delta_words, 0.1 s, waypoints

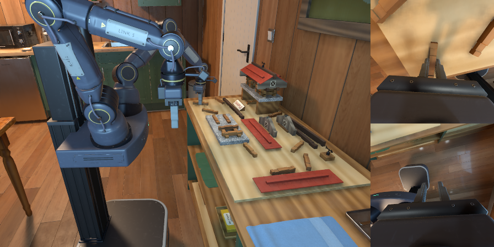R -36 327 678, 0 100 0, 2 0 -100, 29. L 89 580 1481, 0 100 0, -24 0 -97, 15. Base. Camera 610, -1 44 90, 100 1 0

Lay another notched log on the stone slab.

R right 0 tipaway 0 L up 2 near 2 tipaway 0 close 15
